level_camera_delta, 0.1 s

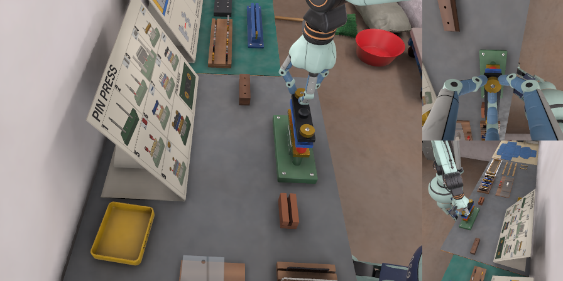R 209 545 583, -1 100 1, 85 1 -52, 23, tips 0 -19 145, 17 10 146, -18 10 146. Base. Camera 689, 0 78 63, 100 0 0

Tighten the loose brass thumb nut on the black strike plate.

R500499500500521500487t500501500i498499499m502498499
